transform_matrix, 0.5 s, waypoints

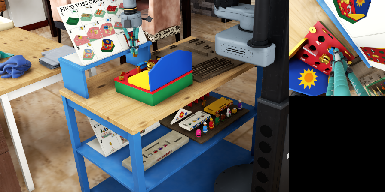R 582 259 179, 0 0 -100, 100 4 0, 10. Base. Camera -753 1335 816, 68 -57 -46, -67 -74 -8
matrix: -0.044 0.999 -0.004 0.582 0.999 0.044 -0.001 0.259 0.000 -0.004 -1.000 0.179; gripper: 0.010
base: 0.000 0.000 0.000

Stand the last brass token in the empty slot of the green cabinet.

matrix: -0.056 0.998 -0.002 0.594 0.998 0.056 0.003 0.310 0.003 -0.001 -1.000 0.120; gripper: 0.000
